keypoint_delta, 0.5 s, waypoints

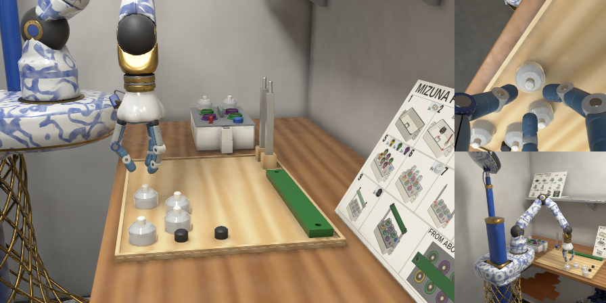R -166 298 938, 1 100 0, 96 -1 27, 32, tips 0 -24 146, 21 12 146, -21 12 146. Base. Camera 394, 0 28 96, 100 0 0

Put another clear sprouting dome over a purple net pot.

R499545502497499495506499497t500500500i500500500m500500500 B500500500
